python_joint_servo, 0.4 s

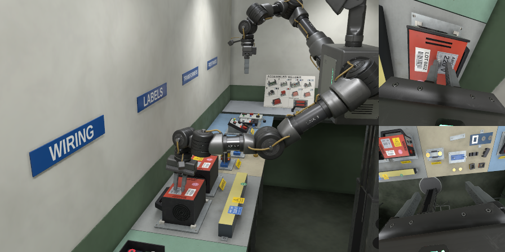R joints -30 139 43 113 -73 38 150, 452 -356 1359, 0 0 -100, 0 -100 0, 110. L joints 49 2 3 47 -32 -88 111, 702 248 981, 13 -2 -99, 98 -13 13, 18. Torso joints 929. Base. Camera 479 1523 1612, 13 -95 -28, -99 -14 -1
right.servo_j([-0.525, 2.434, 0.757, 1.967, -1.268, 0.663, 2.614])
right.gripper.move(0.110)
left.servo_j([0.850, 0.038, 0.046, 0.822, -0.563, -1.541, 1.940])
left.gripper.move(0.018)
torso.move(0.929)
base.move(0.000, 0.000, 0.000)

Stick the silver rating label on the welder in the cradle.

left.servo_j([0.883, 0.032, 0.057, 0.741, -0.550, -1.610, 1.924])
